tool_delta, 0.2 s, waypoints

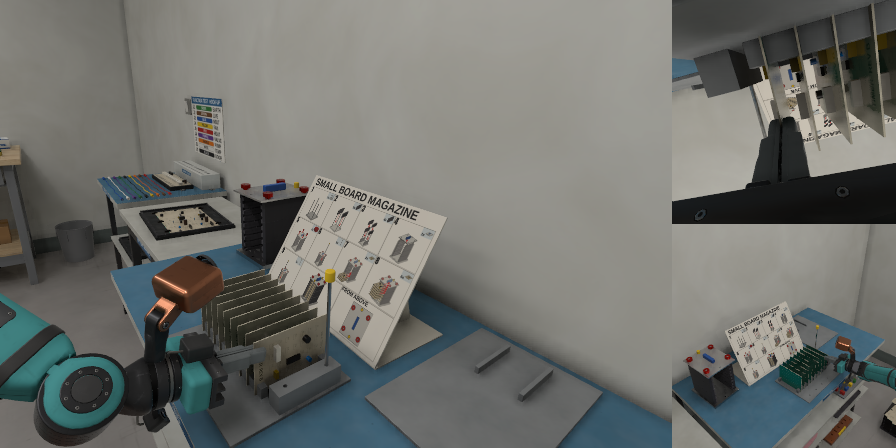R -107 378 487, 76 17 63, -64 -3 77, 1. Base. Camera 463, 1 32 95, 100 -4 0

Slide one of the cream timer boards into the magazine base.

R495500495500500500499 B500500500
